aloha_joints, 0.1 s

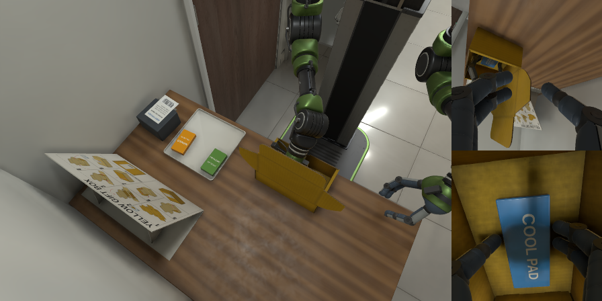R joints -31 7 82 -25 -56 -140, 518 -5 23, 0 0 -100, -100 3 0, 63, tips 0 -41 145, 12 40 147, -12 40 147. L joints 25 -2 113 31 -66 -163, 536 273 199, 30 -58 -75, 89 46 0, 35, tips 0 27 145, 12 -25 146, -12 -26 147. Torso joints 775. Base. Camera 930 103 979, -34 -32 -88, -55 83 -9
[0.431, -0.038, 1.976, 0.547, -1.144, -2.844, 0.28, 0.000, 0.027, 0.145, 0.012, -0.025, 0.146, -0.012, -0.026, 0.147, -0.539, 0.123, 1.433, -0.431, -0.983, -2.442, 0.50, 0.000, -0.041, 0.145, 0.012, 0.040, 0.147, -0.012, 0.040, 0.147, 0.775, 0.000, 0.000, 0.000]

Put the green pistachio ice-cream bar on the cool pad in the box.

[0.431, -0.038, 1.976, 0.547, -1.145, -2.844, 0.28, 0.000, 0.027, 0.145, 0.012, -0.025, 0.146, -0.012, -0.026, 0.147, -0.539, 0.117, 1.500, -0.415, -1.038, -2.472, 0.50, 0.000, -0.041, 0.145, 0.012, 0.040, 0.147, -0.012, 0.040, 0.147, 0.775, 0.000, 0.000, 0.000]
